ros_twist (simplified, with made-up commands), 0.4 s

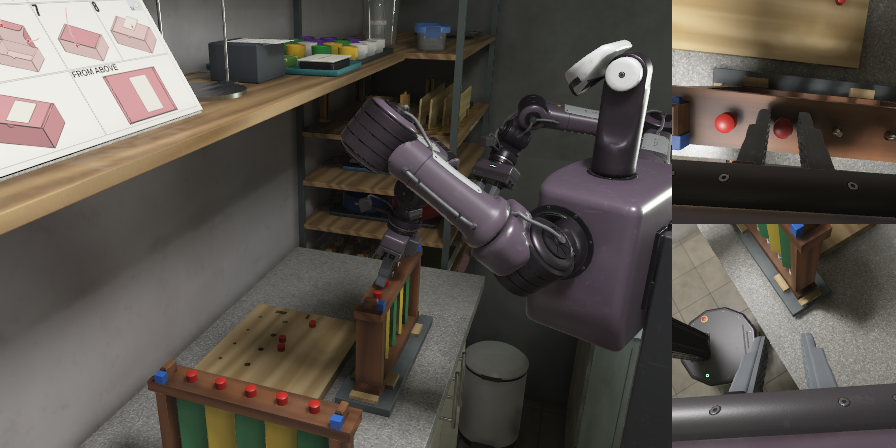R 451 -242 295, 5 61 -79, 100 -8 0, 30. L 436 141 241, 26 12 -96, 42 -91 0, 24. Base. Camera -315 1049 828, 65 -66 -37, -71 -70 0

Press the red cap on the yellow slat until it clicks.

right_twist: {linear: {x: 0.000, y: 0.000, z: 0.000}, angular: {x: 0.00, y: 0.00, z: 0.00}}
right_gripper: {position: 0.030}
left_twist: {linear: {x: 0.000, y: 0.001, z: 0.028}, angular: {x: -0.05, y: 0.11, z: 0.00}}
left_gripper: {position: 0.024}
cmd_vel: {linear: {x: 0.000, y: 0.000}, angular: {z: 0.000}}
